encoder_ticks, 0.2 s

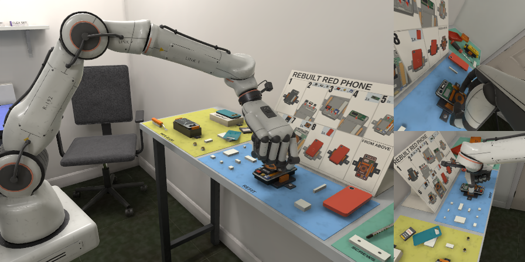R joints 24 27 84 -62 78 69, 592 -375 34, -3 1 -100, -17 -99 -1, 19, tips 24 38 154, 24 94 157, 9 62 97, -14 58 86, -30 57 78. Torso joints 369. Camera -74 -772 433, 64 68 -35, 72 -69 -2
2323,2351,3006,1345,2935,2829,19,24,38,154,24,94,157,9,62,97,-14,58,86,-30,57,78,369

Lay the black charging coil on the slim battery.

2323,2353,3009,1345,2931,2833,16,24,40,154,24,92,155,9,62,98,-15,58,86,-30,57,78,369
